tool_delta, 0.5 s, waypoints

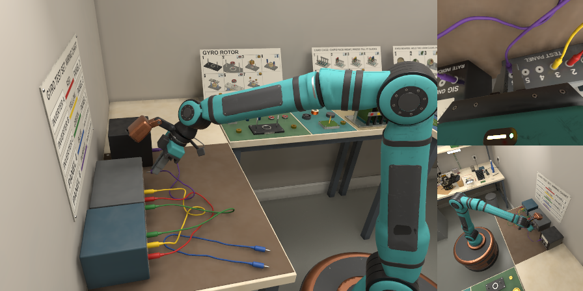R -176 600 844, -56 82 -13, 23 0 -97, 11. Base. Camera 663, 2 51 86, 100 -4 0

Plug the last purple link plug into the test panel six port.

R493499505501499501489 B500500500
